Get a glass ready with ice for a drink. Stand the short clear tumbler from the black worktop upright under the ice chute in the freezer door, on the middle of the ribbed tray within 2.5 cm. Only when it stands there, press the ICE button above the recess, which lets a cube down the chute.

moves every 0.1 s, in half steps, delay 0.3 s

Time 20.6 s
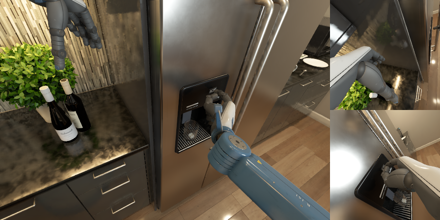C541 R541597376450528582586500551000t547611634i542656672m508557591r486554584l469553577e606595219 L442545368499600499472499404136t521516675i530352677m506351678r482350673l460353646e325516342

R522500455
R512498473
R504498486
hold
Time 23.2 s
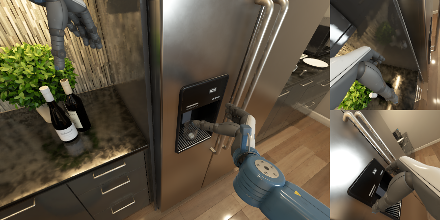C541 R550597359450528582585500552136t521484675i530649677m505649678r483650673l460647646e612579198 L442545368499600499472499404136t521516675i530352677m506351678r482350673l460353646e325517342

done
